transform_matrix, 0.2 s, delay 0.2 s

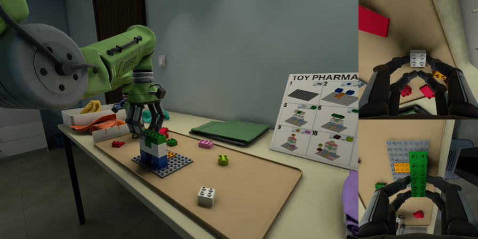R 378 -1 867, 0 0 -100, -100 -8 0, 24, tips 18 -19 146, 18 21 146, -18 20 146, -18 -20 146. L 476 241 789, 12 -7 -99, 50 86 0, 30, tips 18 22 147, 18 -24 147, -18 -8 147, -18 7 147. Base. Camera 118 -455 1031, 63 74 -24, 75 -66 -3
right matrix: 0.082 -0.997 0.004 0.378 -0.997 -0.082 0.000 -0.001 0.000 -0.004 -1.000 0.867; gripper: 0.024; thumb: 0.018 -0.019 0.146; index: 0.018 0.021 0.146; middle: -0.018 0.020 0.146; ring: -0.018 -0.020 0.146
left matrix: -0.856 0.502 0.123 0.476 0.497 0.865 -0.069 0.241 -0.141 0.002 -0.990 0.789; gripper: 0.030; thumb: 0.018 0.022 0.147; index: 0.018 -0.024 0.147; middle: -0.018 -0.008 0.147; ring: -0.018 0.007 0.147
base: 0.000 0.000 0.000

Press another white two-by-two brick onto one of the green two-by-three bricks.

right matrix: 0.081 -0.997 0.000 0.377 -0.997 -0.081 -0.001 -0.002 0.001 0.000 -1.000 0.855; gripper: 0.009; thumb: 0.018 0.014 0.127; index: 0.018 -0.025 0.116; middle: -0.018 -0.026 0.116; ring: -0.018 0.026 0.116
left matrix: -0.856 0.502 0.122 0.476 0.497 0.865 -0.070 0.241 -0.140 0.001 -0.990 0.789; gripper: 0.010; thumb: 0.018 -0.014 0.126; index: 0.018 0.025 0.116; middle: -0.018 0.035 0.111; ring: -0.018 -0.037 0.110
